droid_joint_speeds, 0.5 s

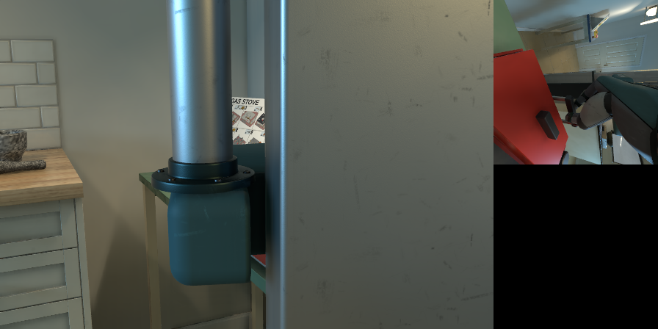R joints 15 55 93 85 130, 404 -79 108, -26 55 -79, -93 -38 5, 0, tips 15 37 124, 16 58 125, 7 45 63. Torso joints 728. Base. Camera -496 174 383, 98 -9 -19, -9 -100 -1

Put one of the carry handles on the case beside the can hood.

[0.00, 0.05, -0.02, -0.03, 0.00, 1.00, 0.000, 0.000, 0.000, 0.000, 0.000, 0.000, 0.000, 0.000, 0.000, 0.000, 0.000, 0.000, 0.000]
